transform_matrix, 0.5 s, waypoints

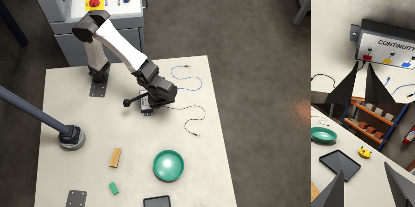R 294 -379 130, 78 60 -17, 57 -59 57, 75. L 327 166 34, 31 6 -95, -18 98 0, 19. Camera 397 -360 1151, -6 43 -90, 100 9 -2
right matrix: -0.240 0.574 0.783 0.294 0.543 -0.589 0.598 -0.379 0.805 0.568 -0.170 0.130; gripper: 0.075
left matrix: -0.932 -0.181 0.313 0.327 -0.172 0.984 0.057 0.166 -0.319 -0.001 -0.948 0.034; gripper: 0.019

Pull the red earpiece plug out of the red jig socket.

left matrix: -0.932 -0.177 0.316 0.326 -0.168 0.984 0.056 0.167 -0.320 -0.001 -0.947 0.022; gripper: 0.016
